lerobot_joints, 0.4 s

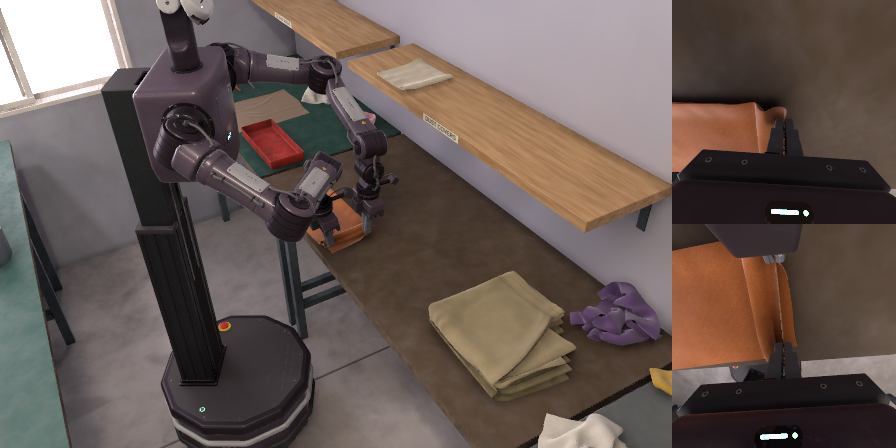R joints 62 24 -93 103 -73 -33 135, 370 -12 31, 11 10 -99, 49 -87 -3, 2. L joints 79 13 -107 74 -70 -2 0, 477 48 31, -7 1 -100, 48 -88 -4, 2. Torso joints 766. Base. Camera 541 -1471 1176, -8 80 -59, 100 5 -7
{"right_j1.pos": 61.7, "right_j2.pos": 23.5, "right_j3.pos": -93.1, "right_j4.pos": 102.9, "right_j5.pos": -73.1, "right_j6.pos": -33.3, "right_j7.pos": 134.6, "right_grip.pos": 2, "left_j1.pos": 78.9, "left_j2.pos": 13.3, "left_j3.pos": -107.4, "left_j4.pos": 74.3, "left_j5.pos": -70.2, "left_j6.pos": -2.0, "left_j7.pos": 0.4, "left_grip.pos": 2, "t1.pos": 766.5, "forward.pos": 0.0, "left.pos": 0.0, "turn_left.pos": 0.0}

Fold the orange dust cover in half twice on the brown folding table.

{"right_j1.pos": 65.5, "right_j2.pos": 18.9, "right_j3.pos": -97.0, "right_j4.pos": 104.5, "right_j5.pos": -76.1, "right_j6.pos": -35.5, "right_j7.pos": 143.6, "right_grip.pos": 4, "left_j1.pos": 79.5, "left_j2.pos": 20.1, "left_j3.pos": -105.8, "left_j4.pos": 82.2, "left_j5.pos": -67.6, "left_j6.pos": -3.5, "left_j7.pos": 0.7, "left_grip.pos": 0, "t1.pos": 767.0, "forward.pos": -0.1, "left.pos": 0.0, "turn_left.pos": 0.0}
